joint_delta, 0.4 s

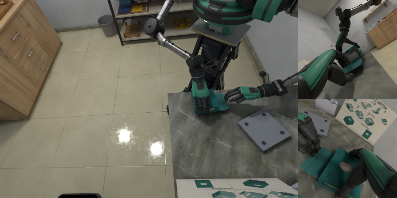R joints 50 15 -83 98 31 -56 44, 365 161 58, -7 13 -99, 71 70 4, 96, tips 16 -22 117, 21 109 122, 4 106 125, -12 105 122, -28 106 101. L joints 13 91 -81 113 49 46 -2, 267 257 41, 44 -46 -77, -53 56 -64, 28, tips 16 -25 124, 23 -68 125, 6 -69 125, -10 -40 65, -21 -40 58. Torso joints 416. Base. Camera 854 318 834, -35 -43 -83, -65 75 -12

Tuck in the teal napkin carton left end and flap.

R500500501500501499501500t497506502i500490503m500497500r500496501l499500500 L501497502499501496500506t500503500i501497500m500497500r500500502l500500502 B500500500
